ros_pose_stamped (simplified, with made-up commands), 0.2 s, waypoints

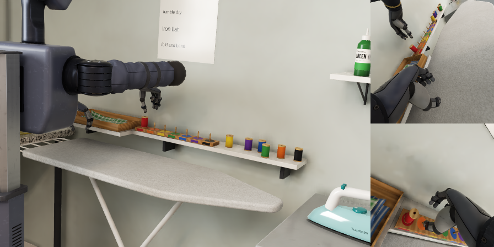R 673 -126 1081, 19 -6 -98, 91 -36 20, 44, tips 15 17 125, 23 76 125, 6 76 125, -10 40 66, -21 39 60. L 508 134 983, 5 -7 -100, -49 87 -9, 45, tips 15 -17 124, 21 -77 125, 4 -76 126, -13 -78 122, -28 -79 109. Base. Camera -1102 -988 1403, 92 35 -19, 37 -93 7
right_pose: {position: {x: 0.6729, y: -0.1258, z: 1.0812}, orientation: {x: 0.821, y: 0.562, z: 0.063, w: 0.079}}
right_gripper: {position: 0.0438}
right_thumb: {thumb_x: 0.0145, thumb_y: 0.0169, thumb_z: 0.1246}
right_index: {index_x: 0.0235, index_y: 0.0757, index_z: 0.1251}
right_middle: {middle_x: 0.0058, middle_y: 0.0758, middle_z: 0.1253}
right_ring: {ring_x: -0.0096, ring_y: 0.0398, ring_z: 0.0661}
right_little: {little_x: -0.0209, little_y: 0.0389, little_z: 0.0596}
left_pose: {position: {x: 0.5080, y: 0.1338, z: 0.9826}, orientation: {x: -0.253, y: 0.966, z: -0.042, w: 0.013}}
left_gripper: {position: 0.0445}
left_thumb: {thumb_x: 0.0146, thumb_y: -0.0170, thumb_z: 0.1244}
left_index: {index_x: 0.0211, index_y: -0.0767, index_z: 0.1255}
left_middle: {middle_x: 0.0040, middle_y: -0.0764, middle_z: 0.1256}
left_ring: {ring_x: -0.0126, ring_y: -0.0775, ring_z: 0.1217}
left_little: {little_x: -0.0277, little_y: -0.0791, little_z: 0.1089}
base: {forward: 0.0000, left: 0.0000, turn_left: 0.000}

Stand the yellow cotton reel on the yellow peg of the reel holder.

right_pose: {position: {x: 0.6681, y: -0.1541, z: 1.0811}, orientation: {x: 0.823, y: 0.558, z: 0.064, w: 0.083}}
right_thumb: {thumb_x: 0.0146, thumb_y: 0.0169, thumb_z: 0.1246}
right_index: {index_x: 0.0235, index_y: 0.0750, index_z: 0.1251}
right_middle: {middle_x: 0.0058, middle_y: 0.0756, middle_z: 0.1253}
right_ring: {ring_x: -0.0097, ring_y: 0.0398, ring_z: 0.0661}
right_little: {little_x: -0.0209, little_y: 0.0386, little_z: 0.0598}
left_pose: {position: {x: 0.5078, y: 0.1336, z: 0.9822}, orientation: {x: -0.253, y: 0.967, z: -0.041, w: 0.014}}
left_gripper: {position: 0.0448}
left_thumb: {thumb_x: 0.0148, thumb_y: -0.0172, thumb_z: 0.1244}
left_index: {index_x: 0.0210, index_y: -0.0762, index_z: 0.1255}
left_middle: {middle_x: 0.0041, middle_y: -0.0762, middle_z: 0.1255}
left_ring: {ring_x: -0.0126, ring_y: -0.0776, ring_z: 0.1217}
left_little: {little_x: -0.0276, little_y: -0.0787, little_z: 0.1089}
